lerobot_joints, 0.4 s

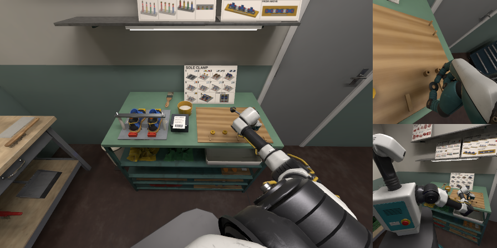R joints 3 49 77 13 -73 74, 369 -658 69, -3 0 -100, 21 -98 -1, 9, tips 18 30 107, 18 62 108, 6 45 63, -10 41 57, -22 41 52. Torso joints 455. Base. Head -30 45. Camera 61 -47 710, 61 -35 -71, -50 -87 0
{"j1.pos": 3.1, "j2.pos": 48.8, "j3.pos": 76.7, "j4.pos": 13.0, "j5.pos": -73.4, "j6.pos": 74.4, "grip.pos": 9, "thumb_x.pos": 17.6, "thumb_y.pos": 29.9, "thumb_z.pos": 106.7, "index_x.pos": 17.9, "index_y.pos": 62.5, "index_z.pos": 108.4, "middle_x.pos": 6.5, "middle_y.pos": 44.5, "middle_z.pos": 62.8, "ring_x.pos": -10.2, "ring_y.pos": 41.4, "ring_z.pos": 56.8, "little_x.pos": -21.6, "little_y.pos": 41.3, "little_z.pos": 51.6, "t1.pos": 454.6, "forward.pos": 0.0, "left.pos": 0.0, "turn_left.pos": 0.0, "pan.pos": -30.0, "tilt.pos": 44.9}

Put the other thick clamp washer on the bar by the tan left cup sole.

{"j1.pos": 10.4, "j2.pos": 38.3, "j3.pos": 87.4, "j4.pos": 5.5, "j5.pos": -82.5, "j6.pos": 62.6, "grip.pos": 0, "thumb_x.pos": 17.4, "thumb_y.pos": 33.2, "thumb_z.pos": 104.4, "index_x.pos": 18.8, "index_y.pos": 57.1, "index_z.pos": 105.4, "middle_x.pos": 6.5, "middle_y.pos": 44.6, "middle_z.pos": 62.7, "ring_x.pos": -10.4, "ring_y.pos": 41.6, "ring_z.pos": 56.6, "little_x.pos": -21.5, "little_y.pos": 42.1, "little_z.pos": 50.6, "t1.pos": 454.6, "forward.pos": -0.1, "left.pos": 0.0, "turn_left.pos": 0.0, "pan.pos": -29.9, "tilt.pos": 44.9}
